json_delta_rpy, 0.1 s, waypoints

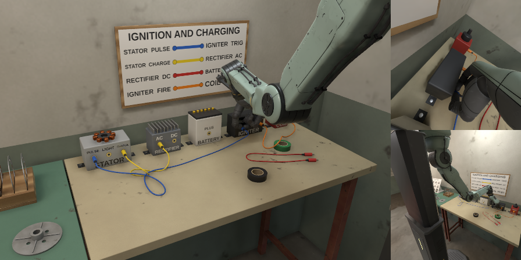R 670 -222 39, 10 17 -98, -10 -98 -18, 0, tips 23 42 128, 25 68 131, 8 54 76, -13 52 67. Base. Camera -225 502 562, 79 -45 -42, -49 -87 1

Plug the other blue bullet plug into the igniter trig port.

{"arm": {"position": {"x": -2.7, "y": -0.8, "z": 4.0}, "rotation": {"roll": -0.1, "pitch": -0.1, "yaw": -0.2}, "grip": 0.04, "thumb": {"thumb_x": 0.0, "thumb_y": -5.0, "thumb_z": 0.0}, "index": {"index_x": -1.0, "index_y": 5.0, "index_z": 0.0}, "middle": {"middle_x": 0.0, "middle_y": 0.0, "middle_z": 0.7}, "ring": {"ring_x": 0.0, "ring_y": 0.0, "ring_z": 1.0}}, "base": {"forward": -0.2, "left": 0.0, "turn_left": 0.1}}
